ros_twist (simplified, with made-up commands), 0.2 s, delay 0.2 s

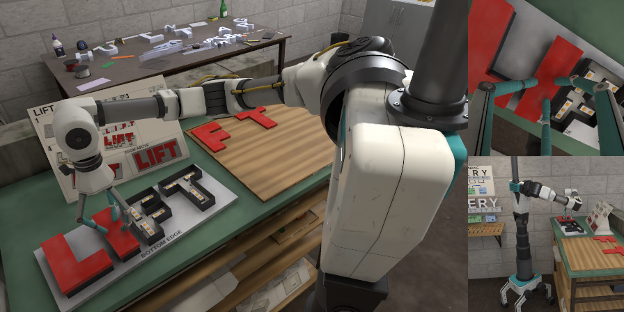R 563 -79 923, 0 0 -100, -54 -84 0, 37, tips 0 -23 199, 21 12 200, -23 14 199. Base. Camera 98 352 1549, 23 -76 -60, -96 -27 -3

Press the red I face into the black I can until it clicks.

twist: {linear: {x: -0.006, y: -0.003, z: -0.027}, angular: {x: 0.00, y: 0.00, z: 0.00}}
gripper: {position: 0.017}
thumb: {thumb_x: 0.000, thumb_y: 0.013, thumb_z: 0.000}
index: {index_x: 0.000, index_y: 0.000, index_z: 0.000}
middle: {middle_x: 0.006, middle_y: -0.011, middle_z: 0.000}
cmd_vel: {linear: {x: 0.000, y: 0.000}, angular: {z: 0.00}}
